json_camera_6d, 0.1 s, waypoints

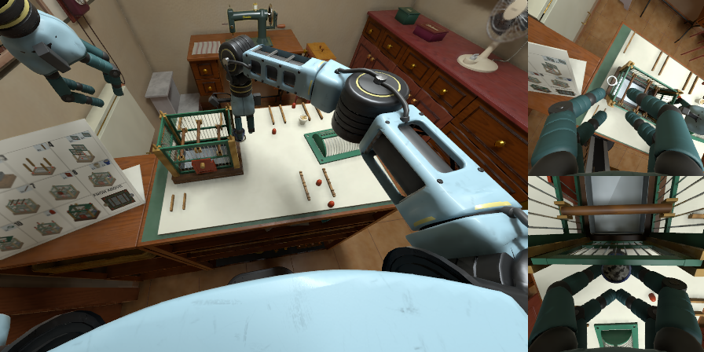R -64 -153 590, -2 58 82, -17 -81 56, 33, tips 19 -24 131, 19 25 131, -19 6 126, -19 -7 125. L -335 -179 363, -6 19 98, 79 -59 17, 27, tips 19 21 131, 19 -22 131, -19 -21 131, -19 21 131. Base. Head -10 57. Camera 561, 0 -54 -84
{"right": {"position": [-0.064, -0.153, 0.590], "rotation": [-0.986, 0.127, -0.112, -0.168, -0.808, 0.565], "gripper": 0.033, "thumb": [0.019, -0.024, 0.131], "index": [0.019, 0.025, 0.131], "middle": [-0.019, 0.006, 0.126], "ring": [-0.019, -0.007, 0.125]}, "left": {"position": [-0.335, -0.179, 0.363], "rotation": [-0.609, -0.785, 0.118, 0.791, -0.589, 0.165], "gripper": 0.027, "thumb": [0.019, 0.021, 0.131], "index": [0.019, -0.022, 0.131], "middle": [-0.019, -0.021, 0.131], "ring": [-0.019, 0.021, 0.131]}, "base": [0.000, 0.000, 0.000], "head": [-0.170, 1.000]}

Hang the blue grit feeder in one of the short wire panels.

{"right": {"position": [-0.064, -0.151, 0.593], "rotation": [-0.985, 0.127, -0.113, -0.169, -0.808, 0.564], "gripper": 0.018, "thumb": [0.019, -0.008, 0.126], "index": [0.019, 0.000, 0.122], "middle": [-0.019, 0.001, 0.123], "ring": [-0.019, -0.003, 0.124]}, "left": {"position": [-0.335, -0.179, 0.363], "rotation": [-0.605, -0.788, 0.116, 0.795, -0.588, 0.153], "gripper": 0.027, "thumb": [0.019, 0.021, 0.131], "index": [0.019, -0.022, 0.131], "middle": [-0.019, -0.020, 0.130], "ring": [-0.019, 0.020, 0.130]}, "base": [0.000, 0.000, -0.001], "head": [-0.164, 1.000]}
